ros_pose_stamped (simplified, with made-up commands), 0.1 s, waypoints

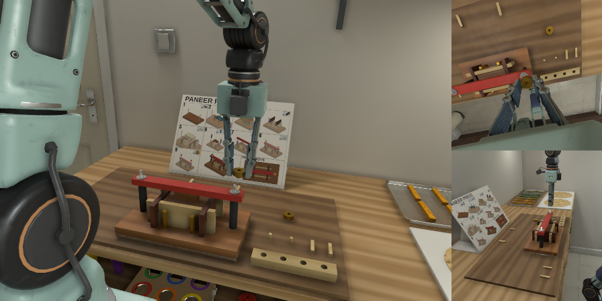R 429 -136 204, 1 0 -100, 3 -100 0, 28. Base. Camera -159 -254 466, 91 23 -35, 26 -97 3
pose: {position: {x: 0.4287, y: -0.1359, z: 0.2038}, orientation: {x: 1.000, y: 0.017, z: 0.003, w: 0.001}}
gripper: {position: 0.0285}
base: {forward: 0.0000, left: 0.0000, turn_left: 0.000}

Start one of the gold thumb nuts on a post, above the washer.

pose: {position: {x: 0.4311, y: -0.1272, z: 0.1936}, orientation: {x: 0.997, y: 0.081, z: 0.001, w: -0.001}}
gripper: {position: 0.0008}
base: {forward: -0.0003, left: -0.0005, turn_left: 0.001}
